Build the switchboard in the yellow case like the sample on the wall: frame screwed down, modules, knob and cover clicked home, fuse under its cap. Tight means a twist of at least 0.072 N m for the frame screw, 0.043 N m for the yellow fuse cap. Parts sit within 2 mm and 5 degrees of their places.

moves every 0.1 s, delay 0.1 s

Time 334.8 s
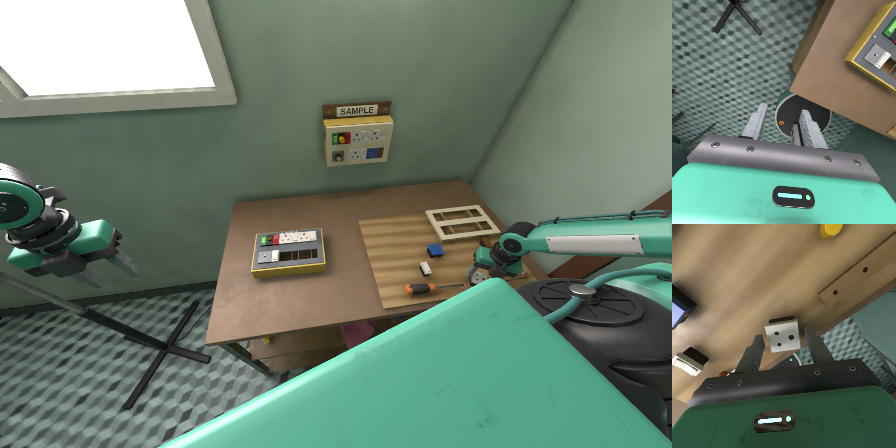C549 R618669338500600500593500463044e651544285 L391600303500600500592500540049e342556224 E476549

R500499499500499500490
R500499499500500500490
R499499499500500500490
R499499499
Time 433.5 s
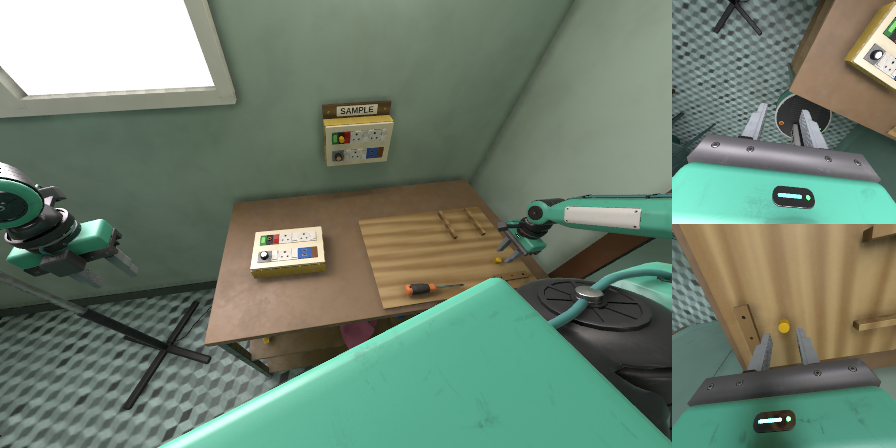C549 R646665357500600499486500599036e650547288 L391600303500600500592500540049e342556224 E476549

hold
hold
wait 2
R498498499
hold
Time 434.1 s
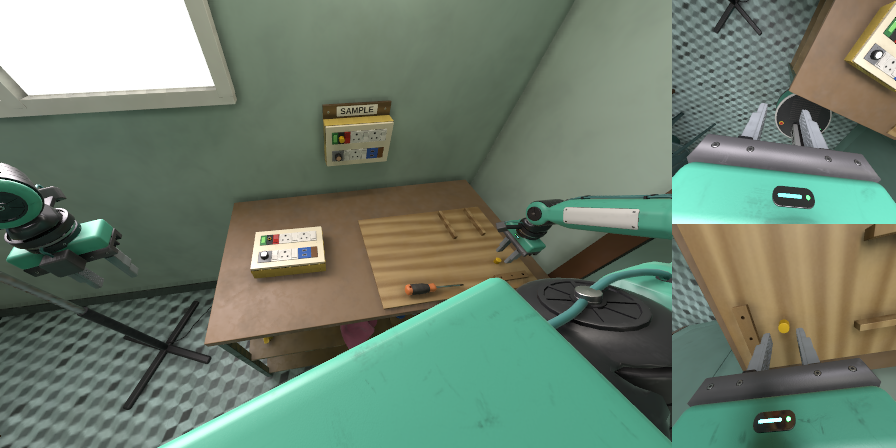C549 R646665358500600500486500599036e650548288 L391600303500600500592500540049e342556224 E476549

hold
R499499498
hold
hold
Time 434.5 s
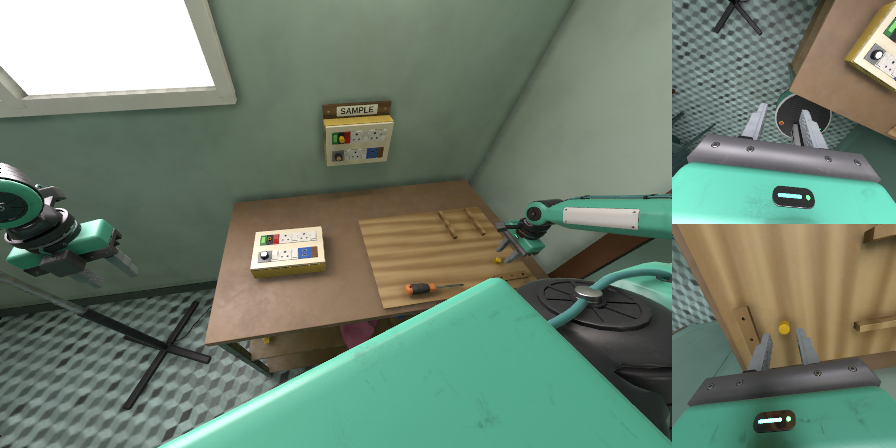C549 R645665357500600500486500599036e650548288 L391600303500600500592500540049e342556224 E476549

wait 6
R500507500
R499515500
R499517500
R500514499
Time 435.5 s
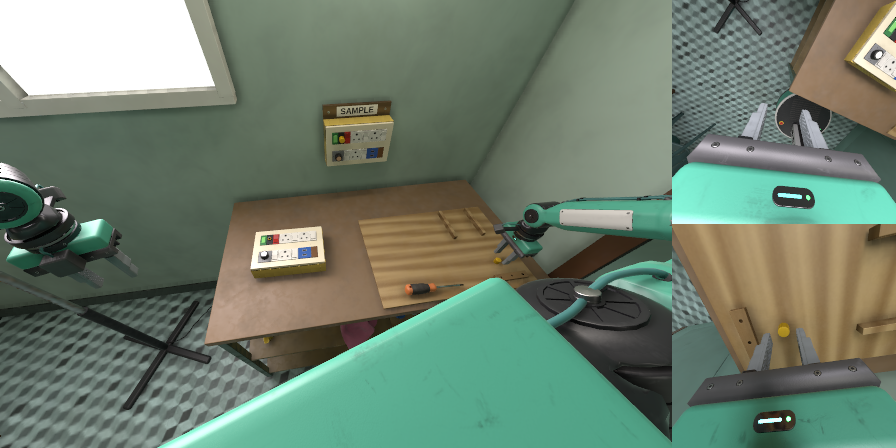C549 R645669358500600500486500599036e649549291 L391600303500600500592500540049e342556225 E476549

R499507499
hold
hold
R500498499500500500495
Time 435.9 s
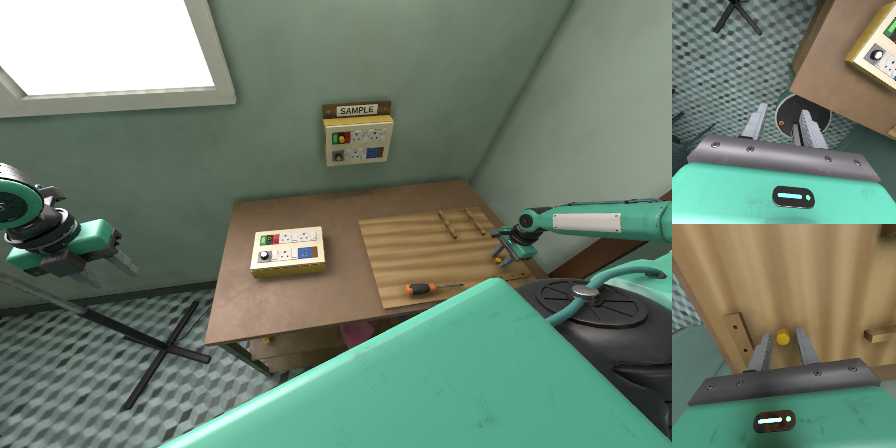C549 R645673358500600500486500599036e649551293 L391600303500600500592500540049e342556224 E476549

R500499499
R500499499500500500495
hold
R500498499501500500495
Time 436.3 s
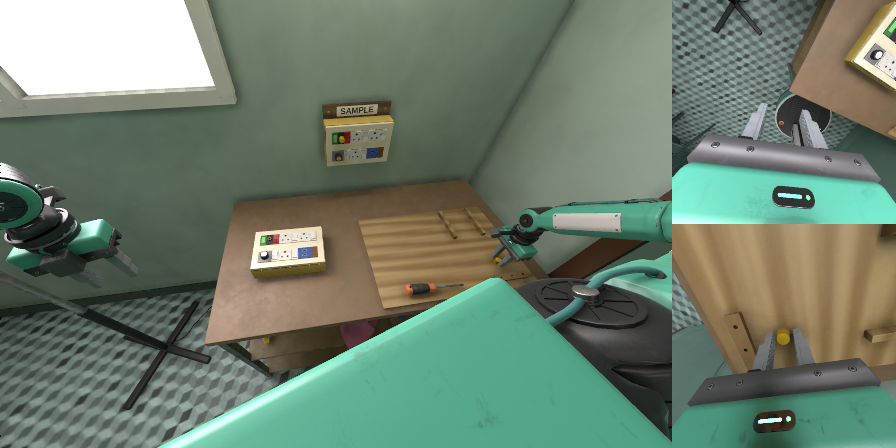C549 R645673358500600499486501599028e649551293 L391600303500600500592500540049e342556224 E476549

hold
R499499499500500500495
hold
R499499499500500500495
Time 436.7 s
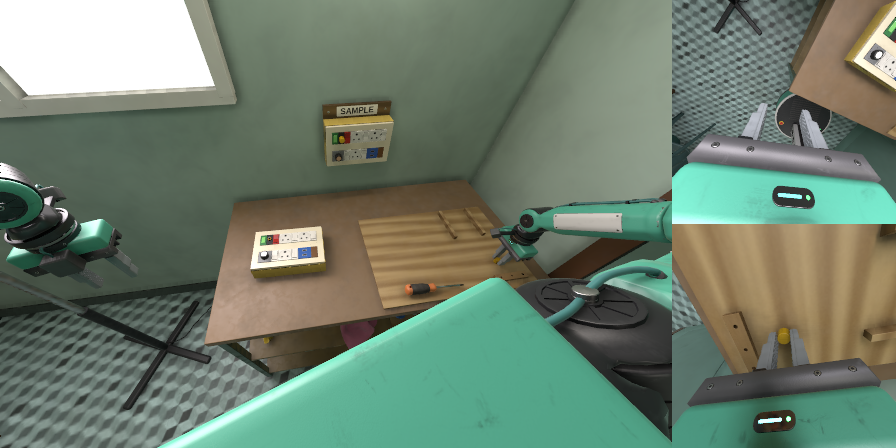C549 R645673358500600500486500599019e649551293 L391600303500600500592500540049e342556224 E476549

hold
R500499499500500500495
R500499499500500500504
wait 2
R500488499
R499476499500498500500
